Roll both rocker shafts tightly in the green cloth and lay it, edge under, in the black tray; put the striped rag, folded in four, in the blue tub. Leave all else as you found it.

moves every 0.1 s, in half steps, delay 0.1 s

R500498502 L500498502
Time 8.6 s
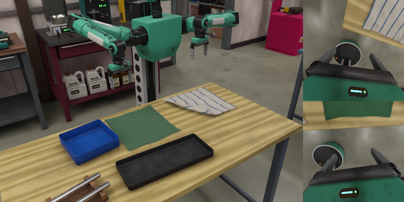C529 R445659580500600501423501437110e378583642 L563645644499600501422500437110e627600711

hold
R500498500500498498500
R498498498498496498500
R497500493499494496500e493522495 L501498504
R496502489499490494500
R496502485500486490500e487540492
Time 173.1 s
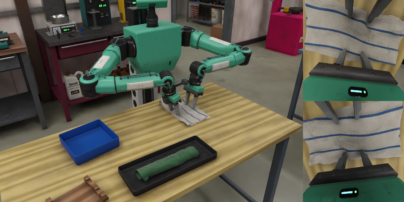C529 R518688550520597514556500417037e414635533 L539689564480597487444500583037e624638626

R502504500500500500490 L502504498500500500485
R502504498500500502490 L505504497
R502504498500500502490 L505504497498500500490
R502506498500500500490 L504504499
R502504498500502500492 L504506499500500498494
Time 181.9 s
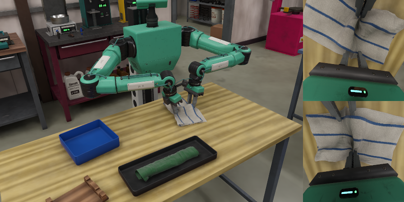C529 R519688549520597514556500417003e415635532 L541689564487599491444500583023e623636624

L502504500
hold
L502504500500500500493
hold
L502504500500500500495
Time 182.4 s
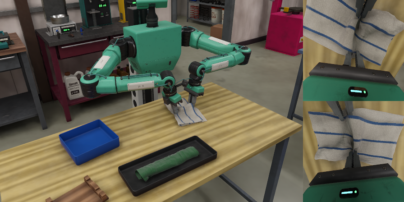C529 R519688548520597514556500417003e415635532 L541689563487599491444500583013e623636624

hold
L502506500500500500495
hold
L502504500
hold
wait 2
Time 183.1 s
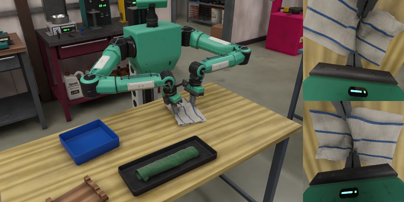C529 R519688549520597514556500417003e415635532 L541689563487599492444499583002e623636624

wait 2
L500504502500500500510
L499504504500500500509
L499504506500500500511
L497504508
L496504510500500500515
L496504510
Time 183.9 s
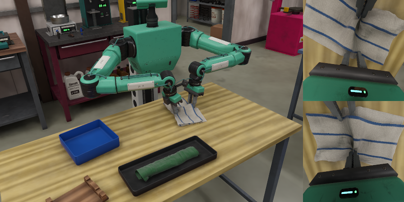C529 R519688548520597514556500417003e415635532 L541689564487599491444500583031e623636624

L499504508500500500512
L497504508
L497504508
L496504510
hold
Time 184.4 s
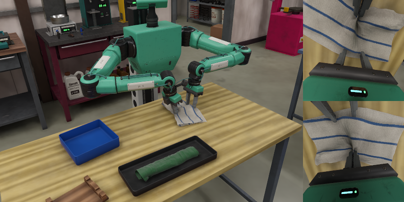C529 R519688548520597514556500417003e415635532 L540689565487599491444500583044e623637624

hold
hold
L500486502
L502472502
L507460497
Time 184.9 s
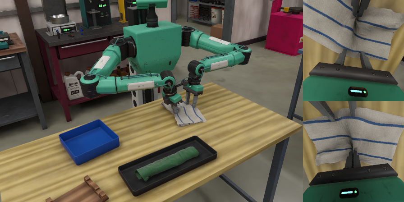C529 R519688548520597514556500417003e415635532 L540686566487599492444500583044e623635624

L512458488
L517464483
L517474485
L510486491
L502494498
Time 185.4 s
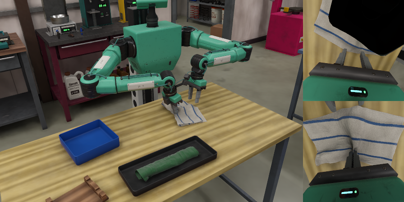C529 R519688548520597514556500417003e415635532 L544678562487599492444500583044e624631624

hold
hold
L497510495498510500500
L492524489498520502500
L490530486500522502500
L492530489500522502500
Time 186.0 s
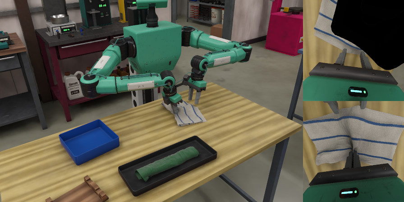C529 R519688548520597514556500417003e415635532 L542682560485599492452500588044e622634623

L495526493
L498522498500506500500
L500520500
L500518502
L500510502
